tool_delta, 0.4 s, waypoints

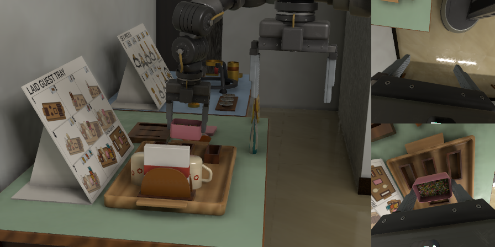R 10 439 1550, -3 100 7, 99 4 -15, 80. L 180 222 1000, 0 100 -1, 97 0 -25, 110. Base. Camera 546, 0 27 96, 100 -2 0

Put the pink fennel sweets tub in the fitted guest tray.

R415497514502502498494 L500500500 B500500500
